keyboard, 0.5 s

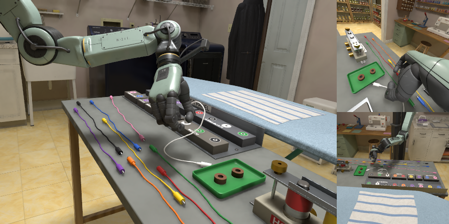R 56 230 589, 40 91 -13, -43 6 -90, 20, tips 22 29 129, 23 84 130, 8 52 90, -13 48 80. Base. Camera 329, 2 31 95, 100 -6 0

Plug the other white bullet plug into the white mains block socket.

> d23 r16 s2
